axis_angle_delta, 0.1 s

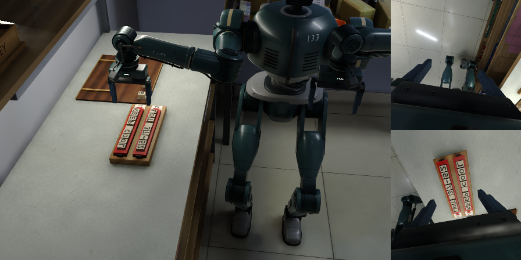R 375 -484 1007, 1 -1 -100, 6 -100 1, 100. L 398 121 1069, 0 0 -100, 0 -100 0, 110. Base. Camera 1467 -58 1790, -77 -16 -62, -19 98 -1

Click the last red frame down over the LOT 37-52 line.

done
